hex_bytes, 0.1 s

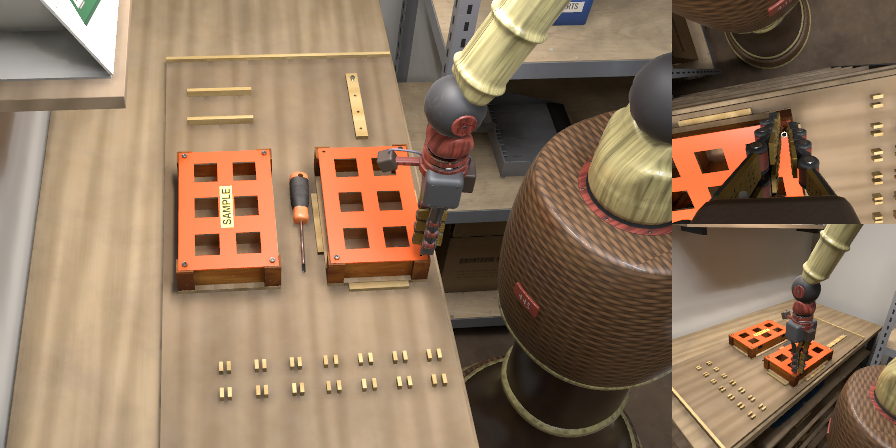R 202 1105 934, 0 100 1, -4 1 -100, 8. Base. Camera 1208, 4 75 66, 100 -5 0

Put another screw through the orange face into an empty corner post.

801800817800800800FFF800800800
